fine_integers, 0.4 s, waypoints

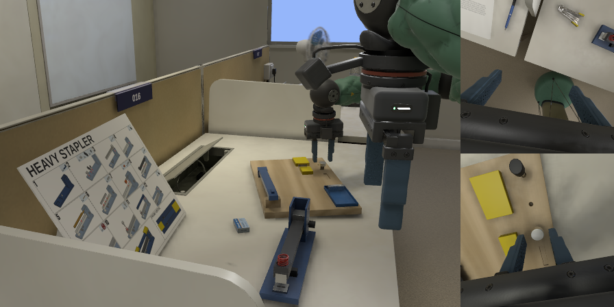R 609 -527 65, -3 -8 -100, -98 -21 4, 37. L 589 370 310, 0 0 -100, 0 -100 0, 110. Camera 678 847 500, 16 -94 -30, -99 -16 0
60933,-52650,6523,23794,-19282,429,3750,58869,37014,31025,-31393,-9,34,11000

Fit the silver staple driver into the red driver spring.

60932,-52668,5187,23944,-19232,406,3750,58831,37042,31033,-31400,-8,18,11000
